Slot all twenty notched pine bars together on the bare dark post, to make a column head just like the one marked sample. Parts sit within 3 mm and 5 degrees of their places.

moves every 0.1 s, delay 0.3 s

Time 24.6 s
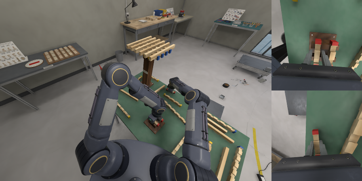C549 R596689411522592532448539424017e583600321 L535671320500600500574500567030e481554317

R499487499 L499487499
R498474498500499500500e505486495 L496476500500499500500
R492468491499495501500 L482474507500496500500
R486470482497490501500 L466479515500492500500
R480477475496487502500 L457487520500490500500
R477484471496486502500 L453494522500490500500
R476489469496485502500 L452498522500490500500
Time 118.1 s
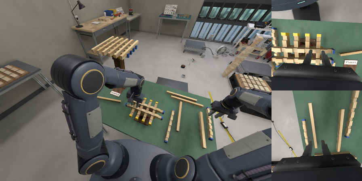C549 R633647319500600500408500539030e596544264 L501643338494599490410499544030e466536294

L548496487497500500500
L549497486497500501500
L550499486497500501500
L550501487497500501500
L548506487497500501500
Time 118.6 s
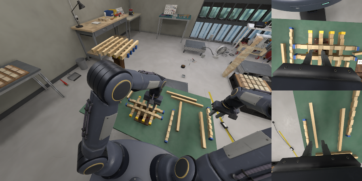C549 R633646319500600500408500540030e597544265 L528642331492599485410499544030e484540294

L546512487
L544521487498500500500
L540528489497500500500
L533536491497500501500
L526542493497500501500
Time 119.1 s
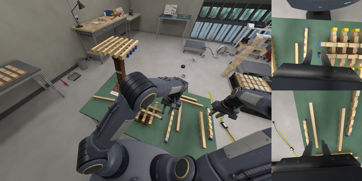C549 R633646319500600500408500540030e597544265 L557647323489597480410499544030e506555296

L518548494497500500500
L511549496497499500500
L505544498
L502534499499500500500
L500524499
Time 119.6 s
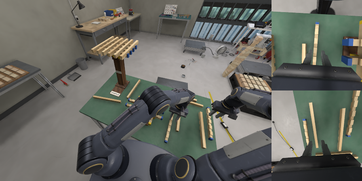C549 R633647319500600500408500540030e596544265 L570667320487596474410500544030e518571300

L499515500
L499507500
L498502499500500500500
hold
hold
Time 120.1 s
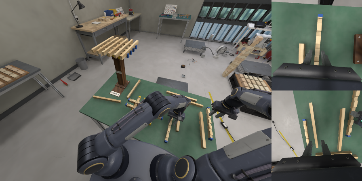C549 R633647319500600500408500540030e596544265 L571682320486595473410500544030e523583303

hold
hold
L498499500
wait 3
L498507500
L497514500
L498516500
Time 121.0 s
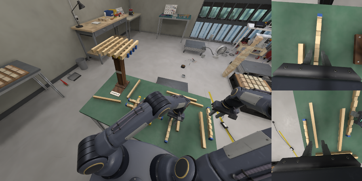C549 R633647319500600500408500540030e596544265 L571682320486595472410500544030e522583303

L499512500
L499507499
L499502499
hold
L499499499500500500470
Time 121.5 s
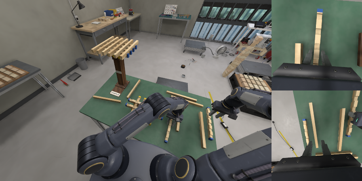C549 R633647319500600500408500540030e596544265 L571689320486595472410500544030e524587304

L499499500
hold
hold
hold
hold
R505507501 L499487499e500493495
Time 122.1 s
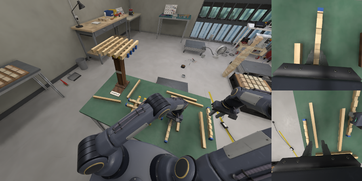C549 R633647319500600500408500540030e596544265 L571689320486595472410500544018e524587304

R512517503 L500474498500501500500
R519526504 L508464495500505500500
R524531506 L515462491500511500500
R527535506 L518464488500515500500
R526535506 L515473486499517501500
R524535506 L507476487499518501500
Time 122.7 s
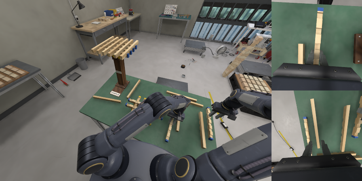C549 R638653321500600500408500540030e600548269 L572680319485595473411500547017e523582302

R522535506 L496475489500518500500
R517530504 L483474490500518500500
R511526503501501500500 L473475491499519501500
R504518501 L467478493499518501500
R500513500 L465479494499518501500
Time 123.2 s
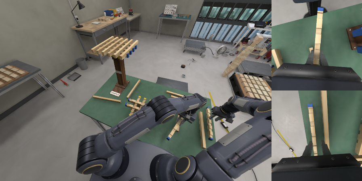C549 R653675324500600499408500540030e612567281 L577663313476595479433500574017e523576294

R499505500 L465479496499518501500
L465478499500518501500
L465478502500518501500
L464479505500519501500
L462481508500519500500
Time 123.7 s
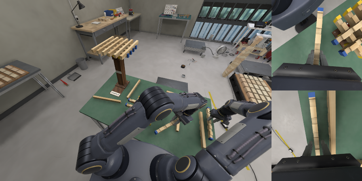C549 R655683325499600500409499540030e615571283 L562653310470594486459500591017e514561291

L462485510500518499500
L459488512500518499500e469478497
L458492512500517500500
L456496511501518500500
L455500511500519499500
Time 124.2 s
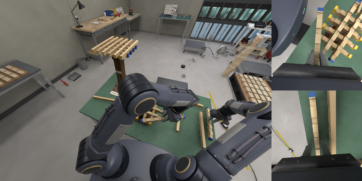C549 R656683325500600500409499540030e615571283 L542643313467594497493500600017e499547290

L456504510500518499500
L457508510500517499500
L465514507500513500500
L477518504500508500500
L489518501500504500500
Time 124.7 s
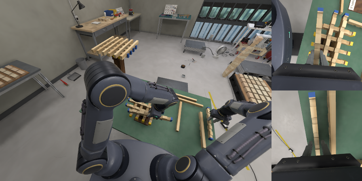C549 R656683325500600500409499540030e615572283 L519642320470595508527500596017e481538289

L496514500
L499507499
hold
hold
hold
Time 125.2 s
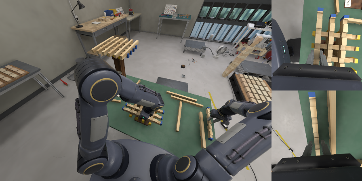C549 R656683325500600500409499540030e615572283 L509651322472595512540500592017e477537292

R499506499 L498504500
R499513499 L497509500
R499515499 L498511499
R499512499 L499510499
R499506499
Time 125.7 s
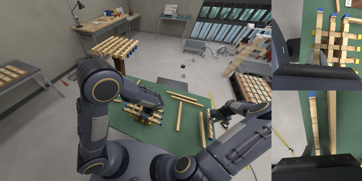C549 R656684325500600500409500540030e616572283 L509652322472595512540500592017e478538292

hold
L498499499
R499499500500500499470 L498500499500500500513
hold
hold
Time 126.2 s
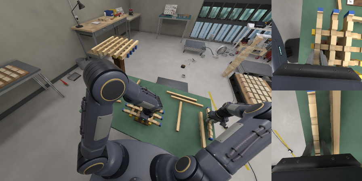C549 R656689325500600500409499540030e617576284 L508656322472595512540500592017e481539293

L499499499
hold
hold
hold
hold
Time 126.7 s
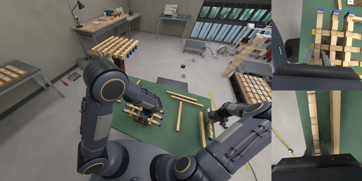C549 R656689325500600500409500540017e617576285 L508656322471595512540500592030e481539294

R499486499 L499487499
R496474500500499500500 L498476502500498499500
R484466503500494500500 L496475514499492497500
R471467506500488500500 L494482528498486495500
R460472510500485500500 L494489538498483493500
R452479511500483500500 L494495540499483493500
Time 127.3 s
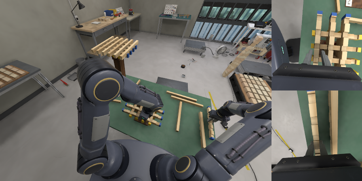C549 R655684325500600500408500540017e615572283 L508651323472595512539500592030e476537292

R450484510500483500500 L494498540499484493500
R450485510500483500500 L494500541500483493500e498509518
R450486511500483500500 L494502541500483493500e500510519
R449486511500483500500 L495503542501483492500
R449486511499484500500 L494505541501483492500
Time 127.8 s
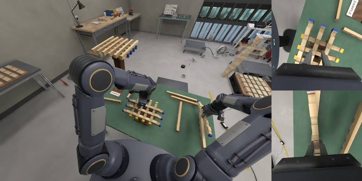C549 R634671330501600501401501513017e605558281 L506646342481598502511500599030e470539300

R449486511499484501500 L494507540502483493500
R448486511500483501500 L495510541502483493500
R449486511500482500500 L495512541503483493500
R450486511500483500500 L494514541503483493500
R448486511500483500500 L494516541503482493500
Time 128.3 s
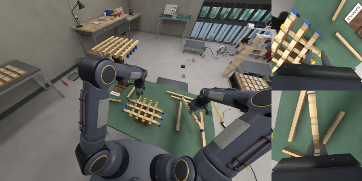C549 R605663337500600500402500479017e594550281 L503649367496600499476500597030e470548314

R450486511500483500500 L495517539504483493500
R448486511500483500500 L495519539505482493500
R450487511500483501500 L495520538505483494500
R450487511500483501500 L495521538505483494500
R451486511500484500500 L495521537506483495500
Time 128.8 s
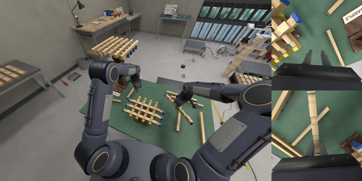C549 R580657343501600500412501452017e587547283 L501656387507600504449501586030e469557324

R449486510500483500500 L494522537506483495500
R450486510500483500500 L495523536506483495500
R450487511500483500500e484507517 L495524534506483496500
R450489511500483500500 L496522527506486497500
R451492510500484501500 L497520519505489498500
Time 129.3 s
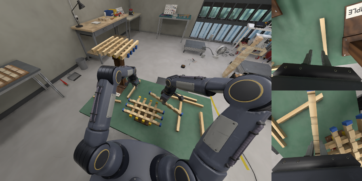C549 R554650349500600500432500427017e578547289 L499668408514598516424500565030e470570334

R459500508500487501500 L498517510503494498500
R472509506500491500500 L500514503
R487514502500495500500 L501507500501500500500
R497512500
R501507499
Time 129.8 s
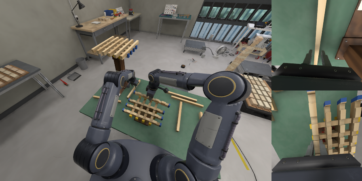C549 R527647355500600499458500409017e567553300 L497681421515595527411501546030e472584340

L500499498
hold
hold
hold
hold
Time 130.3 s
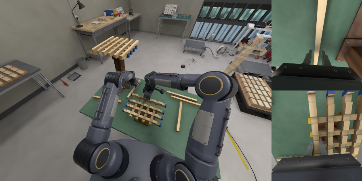C549 R525651356500600500460500408017e566554301 L497682421514595528411500546030e472584340

L501499499
R501499498
L501499499
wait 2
R499505499 L500507499
R499510499501500500500 L499514499
R500511499 L499516499
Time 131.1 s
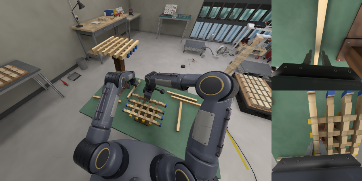C549 R525651356500600500460500408017e566554301 L497682421514595528411500546030e472584340

R500509499 L500513499500499500500
R500506499 L500507499
hold
hold
R500499499500500500513 L500499499500500500470
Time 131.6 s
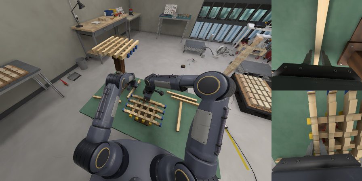C549 R525656356500600500460500408017e566555303 L497688421514595527411500546030e473588341

hold
hold
hold
hold
hold
hold
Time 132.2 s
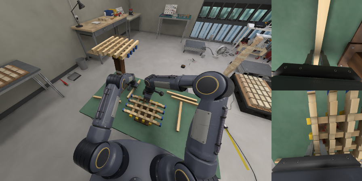C549 R525656356500600500460500408021e566556303 L497689421514595527411500545018e473589342

hold
R500486499500501500500 L500486499
R504474497500502500500 L500472497
R519473491500508500500 L498459488
R537481484500515500500 L495457476e499458481
R549488480500519500500 L494456467500499500500e497452475
R552495478500519500500 L493460461
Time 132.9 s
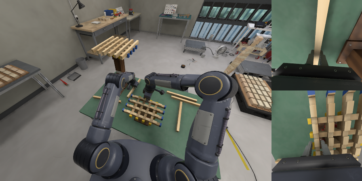C549 R526651355500600500459500409030e567553300 L497683421514595528411500545017e472585340

R552499478500519500500 L491463459
R551500479500519500500 L491465458499499500500
R552502479500519500500 L492465456
R551505479500519500500 L495467455500499501500
R551507479499519500500 L499470453500499501500
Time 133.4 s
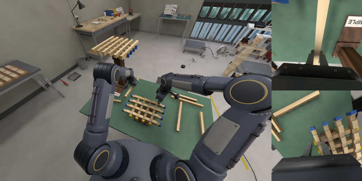C549 R550646346500600501432500427030e578545286 L493662404514595528410500545017e469560326

R550509479499519500500 L504473451
R549512480500519499500 L510478451499499500500
R550515479500519499500 L516482449
R548517480500518500500 L522489451500499500500
R547519480500518500500 L526495453500498500500
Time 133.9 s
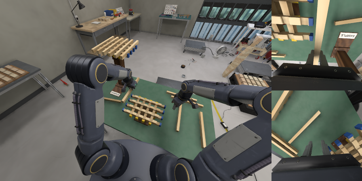C549 R580650334499600500409499459030e588542272 L492644377513595528410500543017e463538301

R546521481500519499500 L528500454
R547523481500520499500 L529503455e519495474
R545524481500519500500 L524508464e520498481
R546525481500519500500 L518512472e519501489
R543525482500518499500 L508514485500499500500e513503499
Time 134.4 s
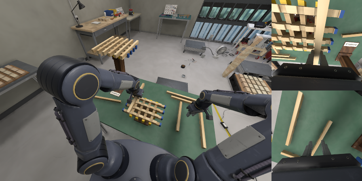C549 R604659325500600500401500490030e593544271 L504641354513595529409500541017e466533287

R541526483500518499500 L502513494e509504505
R533526486500516499500 L499507499e505503505
R525524489501512499500
R513519493501507500500
R503513498
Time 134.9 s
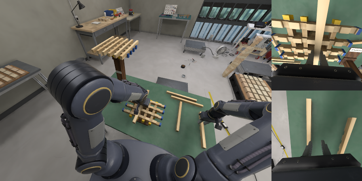C549 R630674315500600500404500527030e605554275 L512647342512595529408500540017e475534282

R499507500
hold
hold
hold
hold
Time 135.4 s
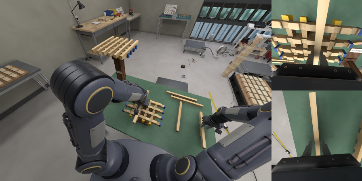C549 R635683312499600500407499536030e608559277 L512648342512595529408500540017e474534282

hold
R498499500 L498500500
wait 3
R498505499 L498504500
R498512499 L497509500
R498515500 L497511500
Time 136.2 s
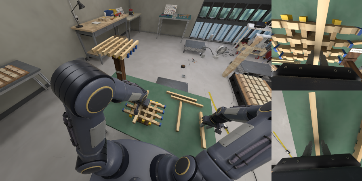C549 R634683312500600500407499536030e608559277 L512648342512595529408500540017e474534282

R499513500 L498510499
R499507499 L499505499
hold
hold
R499498500500500500470 L499500499500500500513
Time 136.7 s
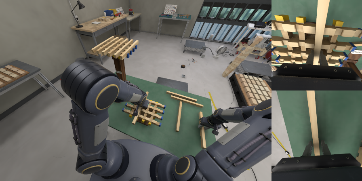C549 R634689312500600500407499536030e610563280 L511652343512595529408500540017e477535285

hold
hold
R499499499
hold
hold
hold
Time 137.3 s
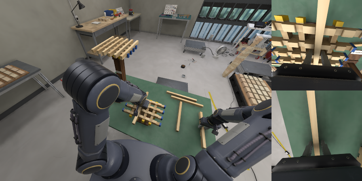C549 R634689313499600500407499536030e610563280 L511653343512595528408500540030e477535285

hold
R499486499 L499487499
R496473500 L496476499
R485463503 L480475495498501501500
R471462505 L462481492496503502500
R459464508500501500500 L451488490495504502500
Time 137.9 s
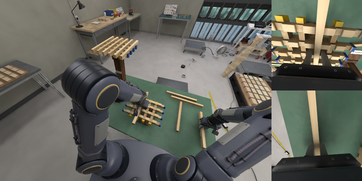C549 R634687312499600500407499536017e609562279 L511651342512595528408500540030e476535284

R453470510 L448495488495504502500
R451475510 L448499488495503503500
R450476510 L448500488495503503500
R449476510500501500500 L447501488495504503500
R449475510 L446501488495504503500
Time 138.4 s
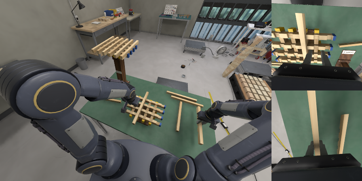C549 R618669316500600501407500537017e597548274 L493642339511597522411500545030e455531279

R450476509 L448500489495503503500
R450476510 L448500489495503504500
R450478510 L448500489495503504500
R450479510500501501500 L448500489495504504500
R449479510 L448500489496504503500
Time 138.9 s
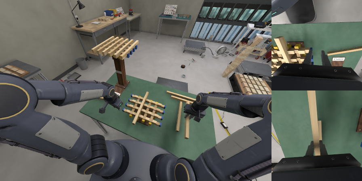C549 R592656322500600501407500538017e585540269 L465643333508599512414501550030e434532273

R448480510500501500500 L449500489496503503500
R449483510 L457500491496502504500e489505491
R448484511 L466500493497502504500e493503495
R447487511 L481499496
R446491511500501501500
